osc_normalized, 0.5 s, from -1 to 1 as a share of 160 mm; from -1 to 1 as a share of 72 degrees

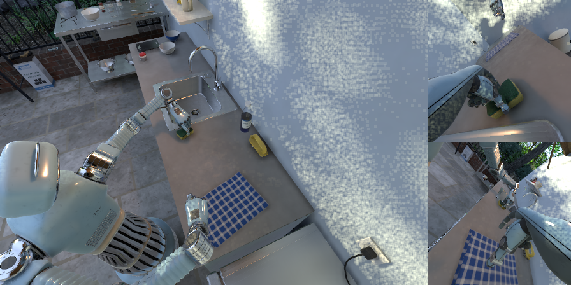R 462 205 1064, 16 13 -98, -64 77 0, 58, tips 16 31 128, 16 143 127, 7 69 81, -9 63 72, -20 61 63. L 133 660 941, 1 1 -100, -89 46 0, 26, tips 17 -54 128, 16 -126 128, 7 -68 80, -9 -63 70, -21 -61 62. Camera 647 8 1885, -25 54 -80, 92 38 -3

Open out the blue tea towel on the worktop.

[0.000, -0.001, 0.000, 0.000, 0.000, -0.001, 0.26, 0.001, 0.052, 0.003, 0.000, -0.067, -0.001, 0.000, 0.000, 0.000, 0.000, 0.000, 0.000, 0.000, 0.000, 0.000, -0.005, -0.002, -0.001, 0.000, 0.000, -0.001, 0.07, 0.001, 0.038, -0.004, 0.001, -0.042, -0.006, 0.000, 0.000, 0.000, 0.000, 0.000, 0.000, 0.000, 0.000, 0.000]
